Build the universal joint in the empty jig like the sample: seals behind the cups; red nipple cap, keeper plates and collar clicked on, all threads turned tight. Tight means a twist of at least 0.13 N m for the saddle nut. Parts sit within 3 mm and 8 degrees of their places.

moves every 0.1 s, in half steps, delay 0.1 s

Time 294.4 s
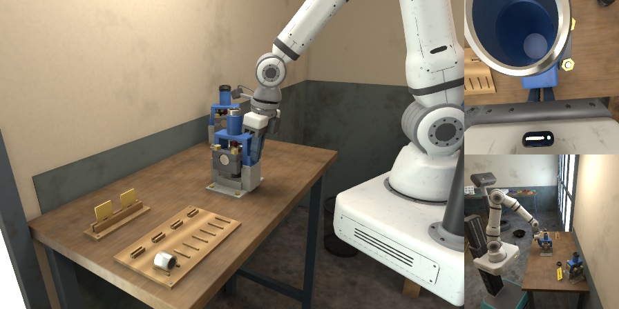C521 R512580445486599508554501584006e583454428

hold
hold
hold
R507488496
R520476486
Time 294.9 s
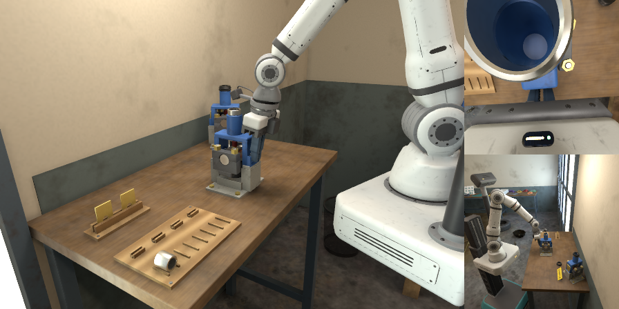C521 R512579445486599508554501584006e584454428

R524454486
R517430490
R507406496
R498392497500500500540
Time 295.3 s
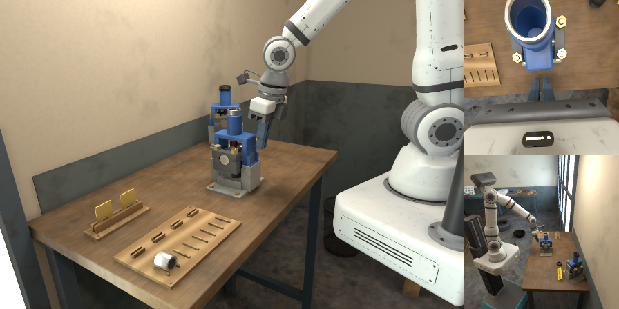C521 R515568443485598509554501584006e594451426

R476392491500500500540
R452408481502500499540
R422442473501500497537
R399474465
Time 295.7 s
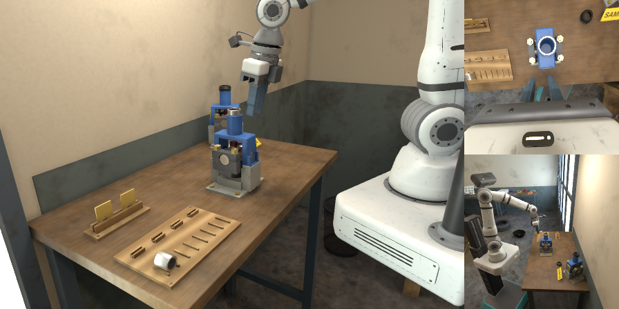C521 R508546440485598509554500584031e603450424

R388494461
R388500458
R389500460
R389500460
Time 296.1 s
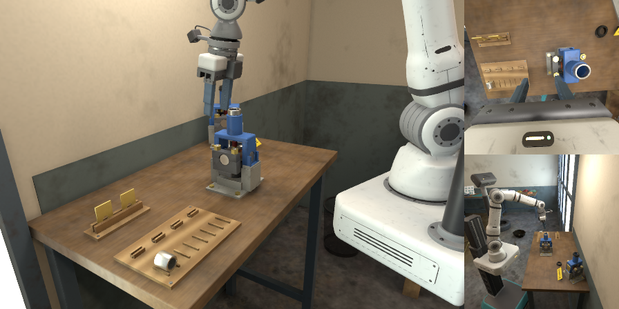C521 R485544431486599509554500584054e583454424

R389500460
R389500460
R390500461
R390504461
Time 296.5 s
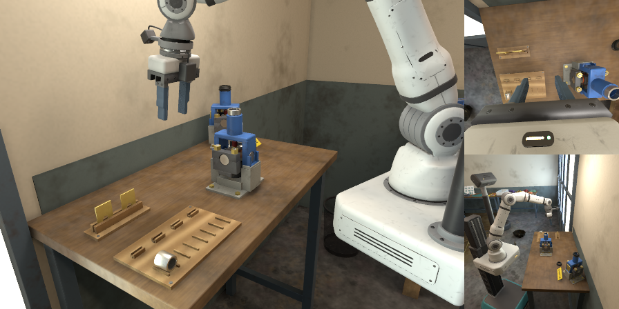C521 R461544423486599509554500584054e562462421

R397516462
R409532467
R433550476
R458566487
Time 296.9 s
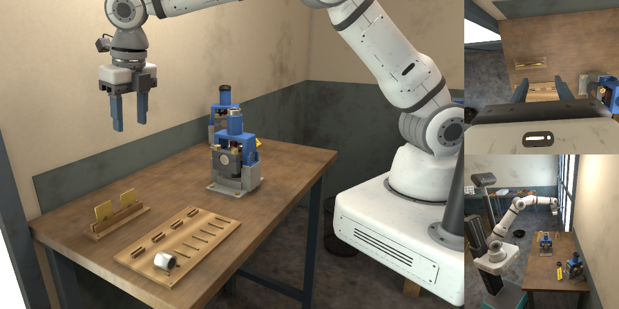C521 R438551415486599509554500584054e539480417

R481576495
R494580497
R499580498
R500578500
